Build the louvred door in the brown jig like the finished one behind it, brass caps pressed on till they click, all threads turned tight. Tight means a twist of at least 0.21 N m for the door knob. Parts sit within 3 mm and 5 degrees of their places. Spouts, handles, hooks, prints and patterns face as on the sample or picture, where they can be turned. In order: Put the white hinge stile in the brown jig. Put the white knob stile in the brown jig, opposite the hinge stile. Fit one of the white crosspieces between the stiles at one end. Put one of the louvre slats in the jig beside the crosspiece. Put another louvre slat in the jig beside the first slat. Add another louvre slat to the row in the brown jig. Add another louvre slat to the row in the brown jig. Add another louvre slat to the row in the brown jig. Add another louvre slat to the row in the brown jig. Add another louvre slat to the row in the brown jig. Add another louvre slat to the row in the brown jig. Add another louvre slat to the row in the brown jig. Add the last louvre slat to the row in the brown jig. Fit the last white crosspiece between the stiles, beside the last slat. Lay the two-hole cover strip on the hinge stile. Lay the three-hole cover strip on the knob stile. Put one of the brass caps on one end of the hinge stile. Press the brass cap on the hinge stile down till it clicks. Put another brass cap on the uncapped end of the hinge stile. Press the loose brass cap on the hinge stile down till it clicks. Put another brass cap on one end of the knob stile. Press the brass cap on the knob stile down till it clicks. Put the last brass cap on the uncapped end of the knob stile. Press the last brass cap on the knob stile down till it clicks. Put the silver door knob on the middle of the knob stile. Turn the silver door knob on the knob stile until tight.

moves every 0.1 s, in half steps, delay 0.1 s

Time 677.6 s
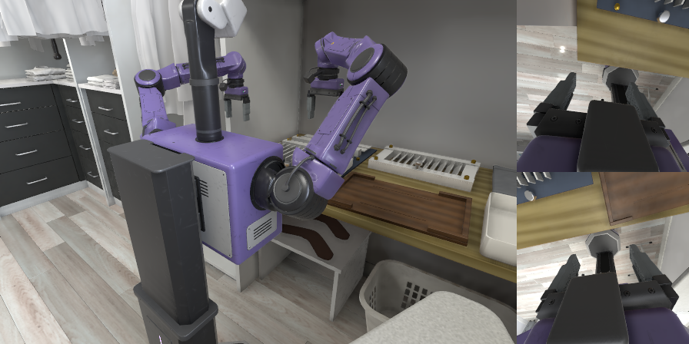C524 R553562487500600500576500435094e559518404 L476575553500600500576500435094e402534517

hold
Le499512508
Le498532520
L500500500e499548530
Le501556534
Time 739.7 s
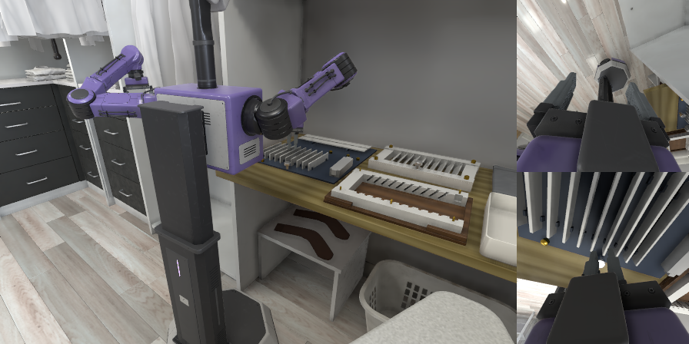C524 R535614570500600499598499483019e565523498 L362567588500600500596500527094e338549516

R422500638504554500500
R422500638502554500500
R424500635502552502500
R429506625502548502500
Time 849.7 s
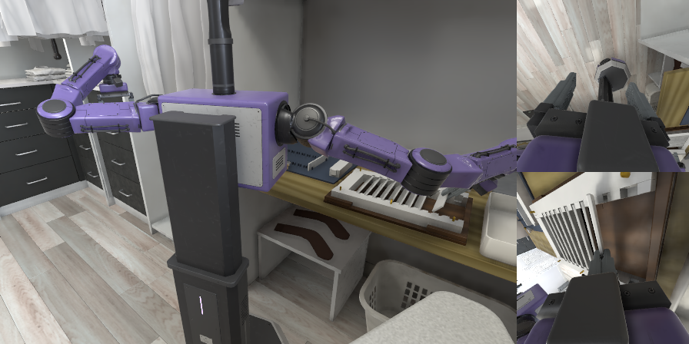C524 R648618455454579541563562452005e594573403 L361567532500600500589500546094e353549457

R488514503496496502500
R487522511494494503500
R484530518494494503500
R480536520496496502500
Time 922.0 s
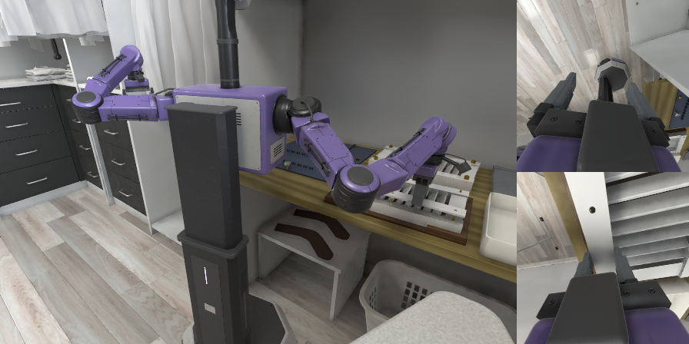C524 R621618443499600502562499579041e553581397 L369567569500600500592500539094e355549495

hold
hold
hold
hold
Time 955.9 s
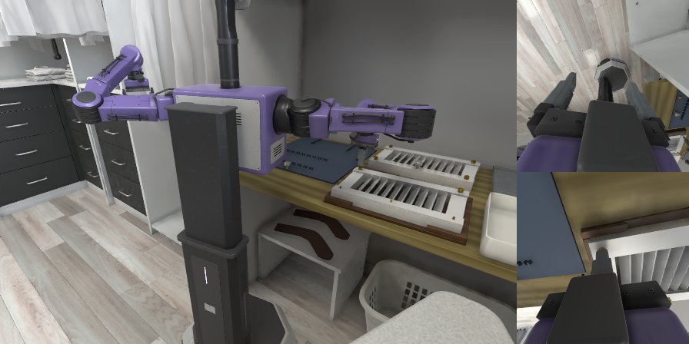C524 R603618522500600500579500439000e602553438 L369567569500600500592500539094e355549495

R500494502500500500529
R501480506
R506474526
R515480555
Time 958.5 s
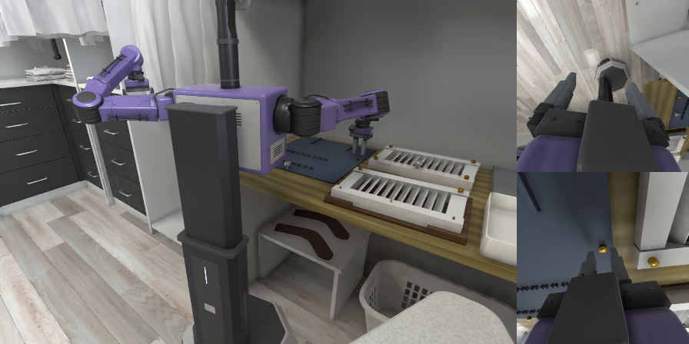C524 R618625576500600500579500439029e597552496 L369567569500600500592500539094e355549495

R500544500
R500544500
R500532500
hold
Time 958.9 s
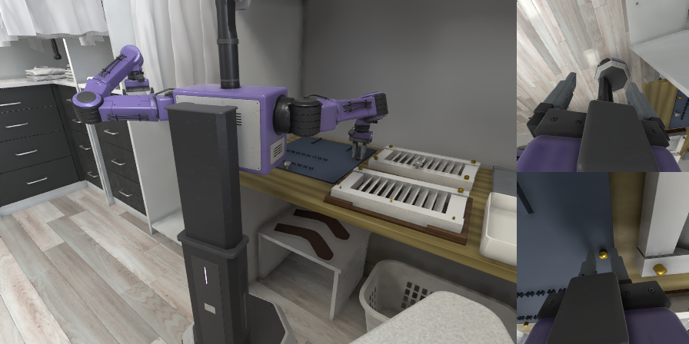C524 R618632576500600500579500439029e597554498 L369567569500600500592500539094e355549495

hold
R500502500
hold
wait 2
R500500500500498500471
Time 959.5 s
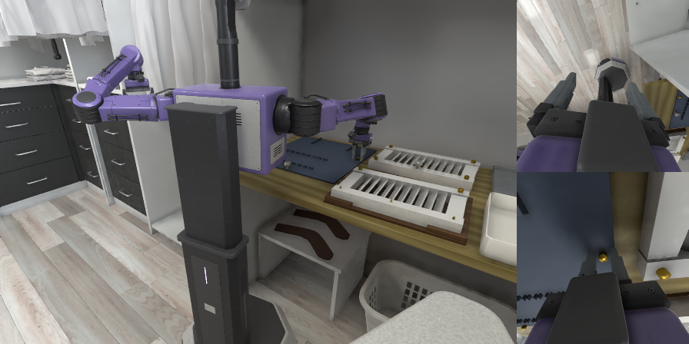C524 R618633576500600500579500439029e596555498 L369567569500600500592500539094e355549495

hold
hold
R500500500500500500500
R500486500
R500462500
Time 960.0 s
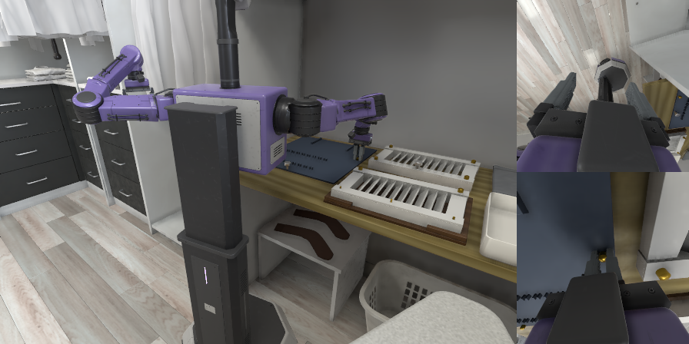C524 R618633576500600500580500440015e596555498 L369567569500600500592500539094e355549495

R500428500e507470489
R500398500e508462481
R500388500
R500400498
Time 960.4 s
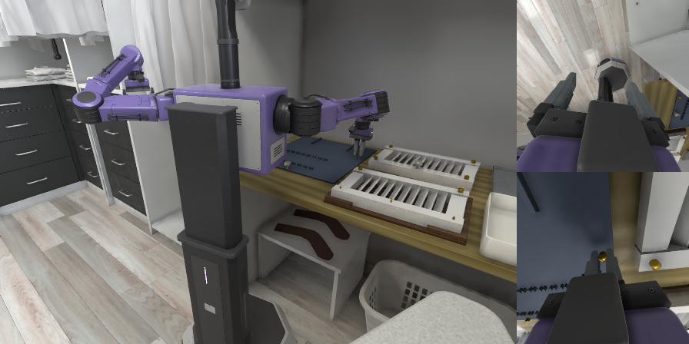C524 R618625576500600500580500440015e597551496 L369567569500600500592500539094e355549495

R500428498
hold
R500482500
hold
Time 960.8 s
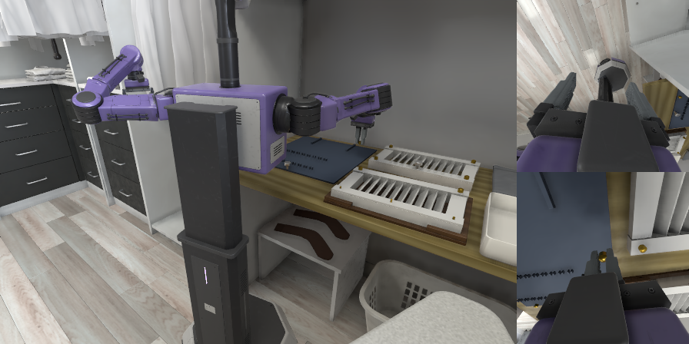C524 R618612576500600500580500440015e598546495 L369567569500600500592500539094e355549495

hold
hold
B499500500
B491500501
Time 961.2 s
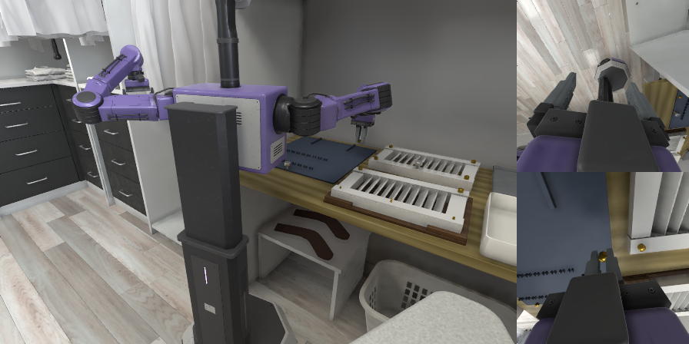C524 R618611576500600500580500440015e598545495 L369567569500600500592500539094e355549495

B477500503
B461500506
B450500508
B444499509
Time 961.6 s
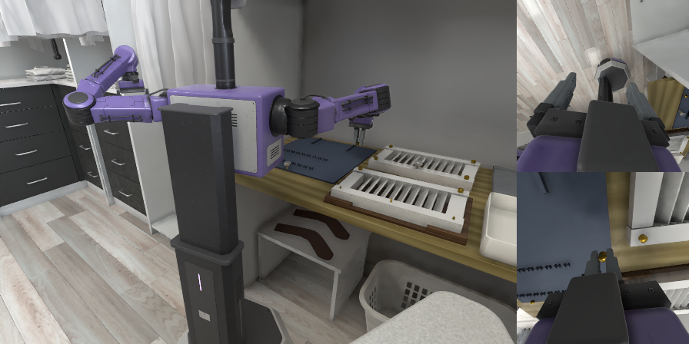C524 R613612568499600499580500440015e594545488 L364567559500600499592501540094e351548486

B446499509
B454500507
B468500503
B484500502
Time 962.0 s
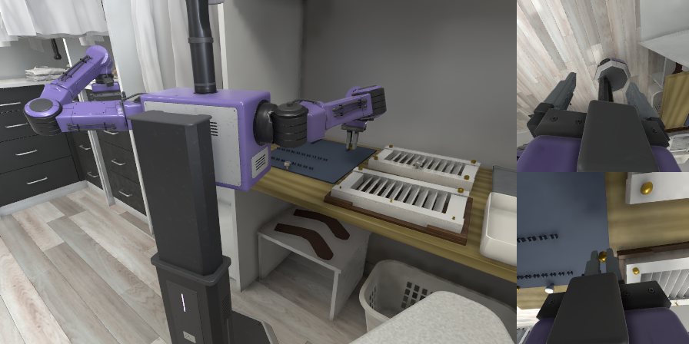C524 R600610551500600501582500442015e583545472 L351567536500600500591500542094e341549464

hold
hold
hold
hold
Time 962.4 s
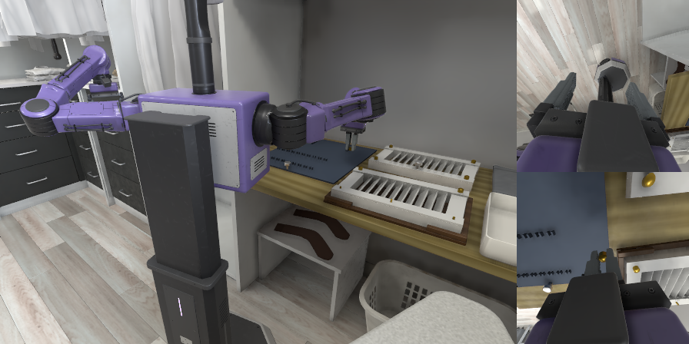C524 R600611551500600500582500443015e582545469 L351567535500600500591500542094e339549460

hold
hold
hold
hold
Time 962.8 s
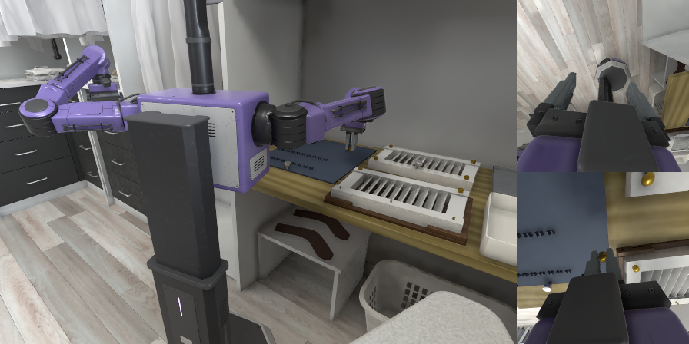C524 R599611550500600500582500442015e582545469 L350567534500600500591500542094e339548460

R512502475
R523500444
R538500408
R548500383
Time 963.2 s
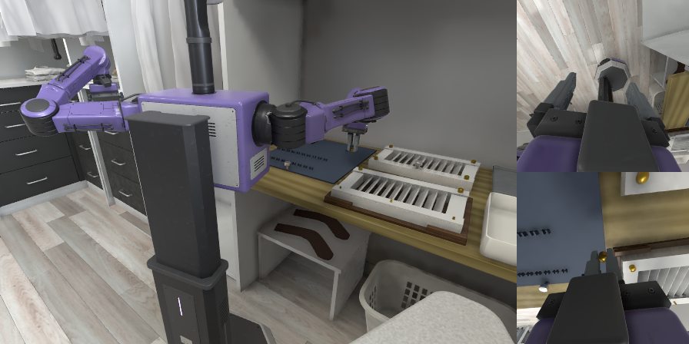C524 R601611546500600500582500442015e583545466 L350567535500600500591500542094e339549460

R554500369e539502372
R556502362498502500500e532512371
R555502358
R555500356498502500500
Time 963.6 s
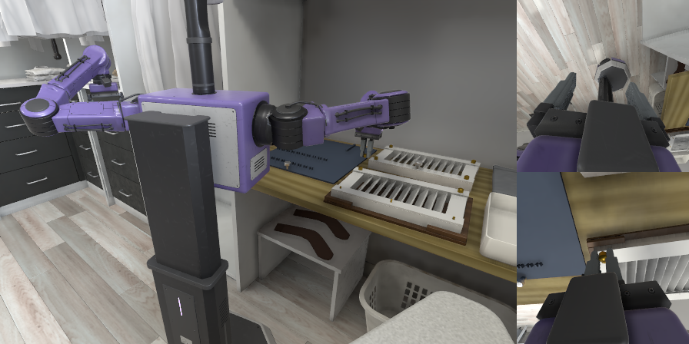C524 R610611526500600501582500442015e589545447 L350567534500600500591500542094e339549460

R555500354
R555500354
R553502353
R551502353498502500500
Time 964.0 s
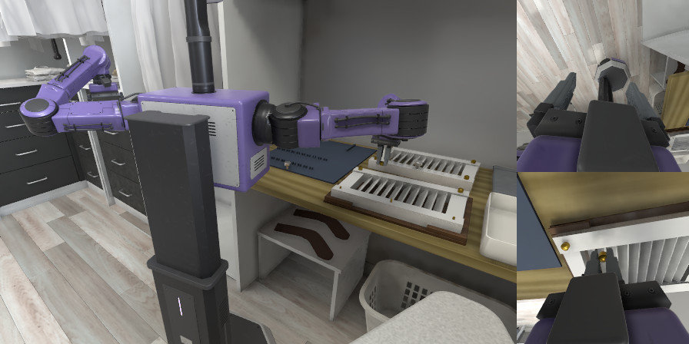C524 R618611504500600501581500442015e591548427 L350567534500600500591500542094e339548460

R549504353
R547502353
R545502351
R543502352500502500500
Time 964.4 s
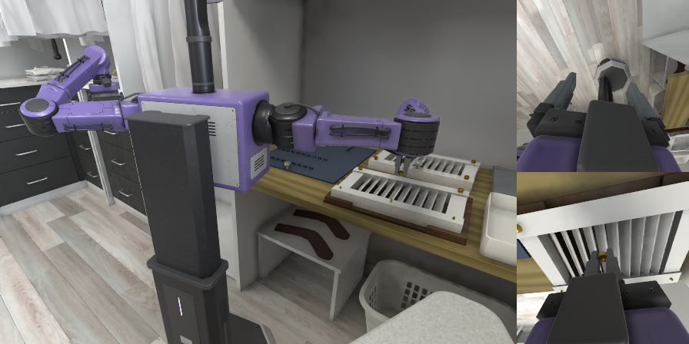C524 R626612481500600500581500441015e587552409 L350567534500600500591500542094e339548460

R541502350
R541502350
R539500350498502500500
R537502350
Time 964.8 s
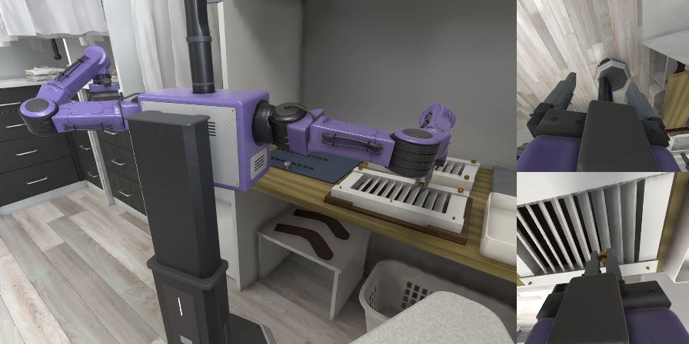C524 R632612458500600501580500440015e580558394 L350567534500600500591500542094e339548460

R535502352
R534504360
R528506385
R519510416
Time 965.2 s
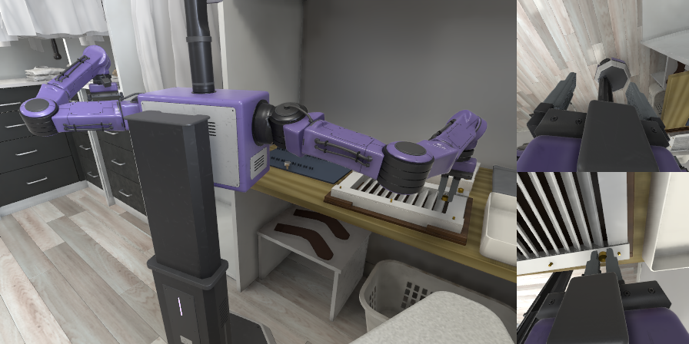C524 R638612436500600500580500440015e572562385 L350567534500600500591500542094e339548460

R512508451
hold
hold
hold
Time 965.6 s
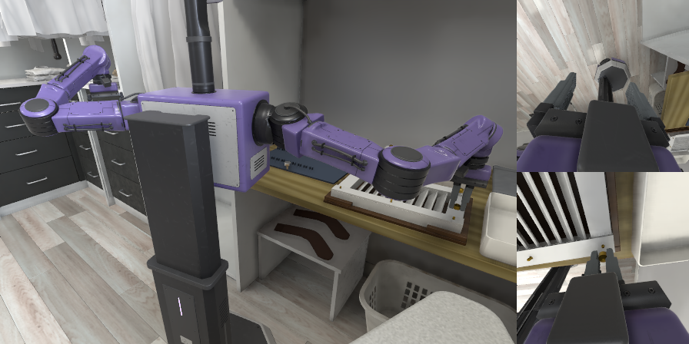C524 R640613427500600500580500440015e569564382 L350567534500600500591500542094e339548460

hold
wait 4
R500516502500502500500
R500532502
R500538502
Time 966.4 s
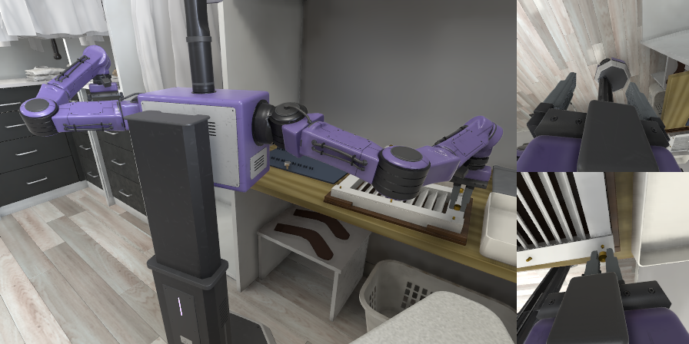C524 R640614427500600500580500440015e569564382 L350567534500600500591500542094e339548460

R500534502
R500526500
R500520500
R500516500
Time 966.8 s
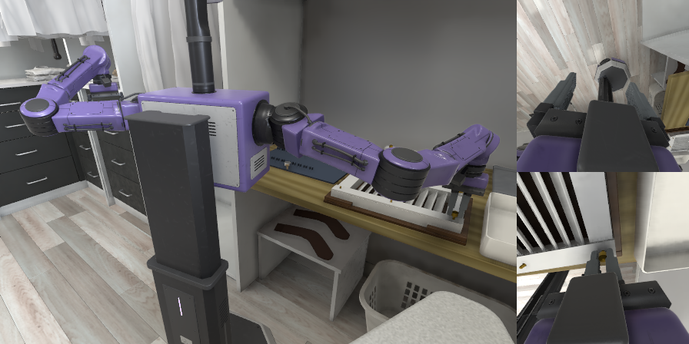C524 R640620428500600500579500439015e569565382 L350567534500600500591500542094e339548460

R500514500
R500512500
hold
hold
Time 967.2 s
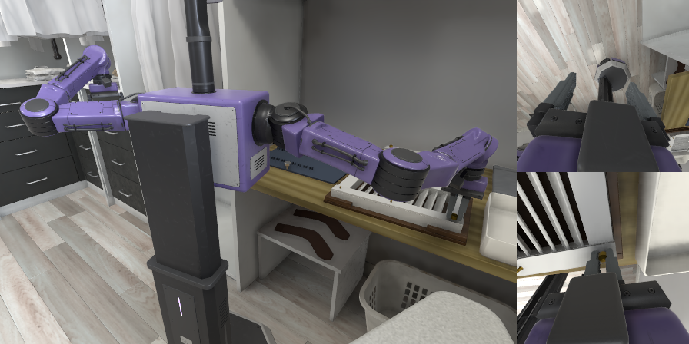C524 R640622428500600500579500439015e569565382 L350567534500600500591500542094e339548460

hold
R500504500500500500510
R500504500500500500507
hold
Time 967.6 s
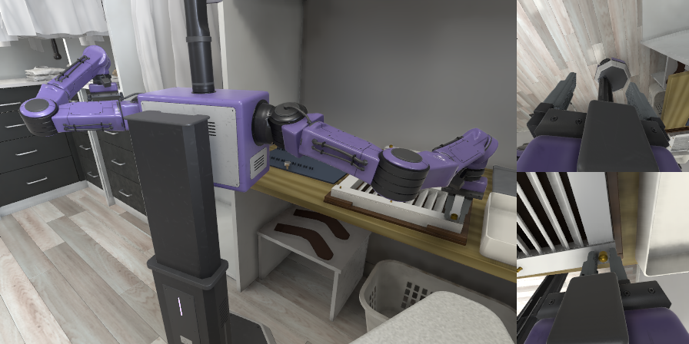C524 R640622428500600500579500439025e569565382 L350567534500600500591500542094e339548460

hold
R498496500
R498484500
R500470500e500504500
R500472500e502504502
